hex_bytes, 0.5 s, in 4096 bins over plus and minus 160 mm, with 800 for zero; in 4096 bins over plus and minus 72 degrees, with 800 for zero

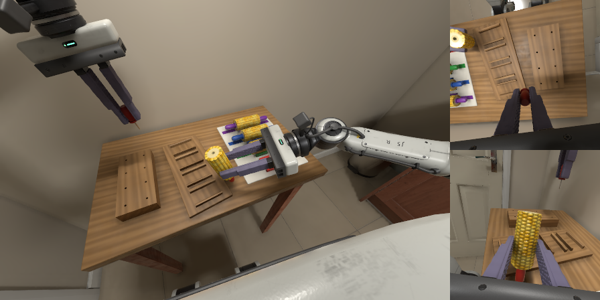R -2 334 238, -93 34 -11, -11 1 99, 42. L -226 221 304, 14 99 2, -92 13 -37, 17. Base. Head -16 49. Camera 422, 0 75 66, 100 0 0

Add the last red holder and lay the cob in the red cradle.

7A88018227FC8037F7B0BBEB3FB8718BB83E7FCFEF800800800800800
